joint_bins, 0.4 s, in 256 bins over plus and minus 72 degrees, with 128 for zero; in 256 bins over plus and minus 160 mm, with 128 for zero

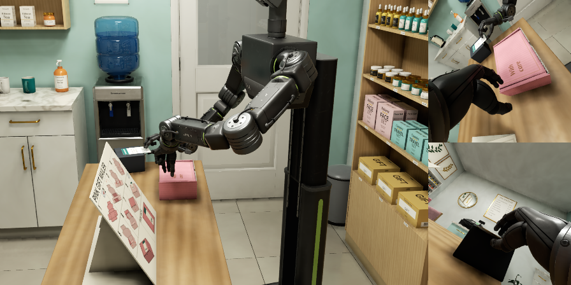R joints -11 46 -27 71 39 56 13, 448 -366 76, 87 26 -41, 42 0 91, 16, tips 13 25 105, 20 55 105, 5 53 105, -8 34 55, -18 33 50. L joints 58 31 -83 98 73 -54 -23, 445 11 121, 0 10 -100, -10 99 10, 44, tips 13 -11 105, 20 -68 105, 5 -68 105, -8 -34 55, -18 -33 50. Torso joints 887. Base. Camera 801 1561 768, -30 -90 -32, -95 31 1

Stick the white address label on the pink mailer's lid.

129 128 128 127 128 128 129 8 128 132 128 128 124 128 128 123 128 128 128 128 128 128 128 128 128 128 128 128 128 128 141 128 128 128 128 128 128 128 128 128 128 128 128 128 128 128 128 128 128 128
